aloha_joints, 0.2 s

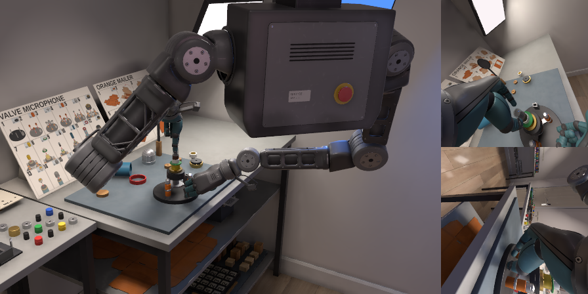R joints 16 16 -70 94 36 -25 -81, 357 167 37, 67 40 -62, -50 87 2, 4, tips 14 33 124, 16 61 126, 6 44 74, -10 40 66. L joints -3 44 -20 134 25 -75 28, 417 201 183, 0 -1 -100, -97 26 0, 17, tips 15 -24 124, 15 -69 125, 7 -43 71, -10 -40 65. Torso joints 503. Base. Camera -975 498 738, 89 -28 -37, -29 -96 3
[-0.044, 0.766, -0.350, 2.339, 0.431, -1.301, 0.495, 0.18, 0.015, -0.024, 0.124, 0.015, -0.069, 0.125, 0.007, -0.043, 0.071, -0.010, -0.040, 0.065, 0.282, 0.284, -1.215, 1.632, 0.633, -0.429, -1.419, 0.05, 0.014, 0.033, 0.124, 0.016, 0.061, 0.126, 0.006, 0.044, 0.074, -0.010, 0.040, 0.066, 0.503, 0.000, 0.000, 0.000]

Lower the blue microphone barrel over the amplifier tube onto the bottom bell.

[-0.021, 0.771, -0.337, 2.366, 0.457, -1.345, 0.501, 0.18, 0.015, -0.024, 0.124, 0.015, -0.069, 0.125, 0.006, -0.043, 0.073, -0.010, -0.040, 0.066, 0.286, 0.283, -1.224, 1.608, 0.644, -0.433, -1.422, 0.06, 0.020, 0.032, 0.125, 0.016, 0.062, 0.126, 0.006, 0.044, 0.074, -0.010, 0.040, 0.066, 0.502, 0.000, 0.000, 0.000]
